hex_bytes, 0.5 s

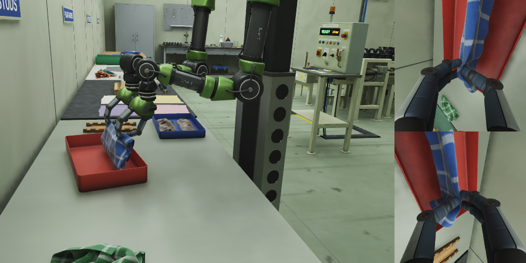R -321 353 1286, -58 77 -27, -70 -64 -32, 0, tips 0 -9 144, 12 7 147, -12 7 147. L -241 353 1116, -58 77 -27, 69 64 32, 0, tips 0 8 144, 12 -5 147, -12 -6 146. Base. Camera 1316, 1 29 96, 100 -4 0

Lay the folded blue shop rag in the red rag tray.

8137AF8B68E38017FDFFF8008008008008008008008008007EE8528B872A8087F9FFF800800800800800800800800800800800800
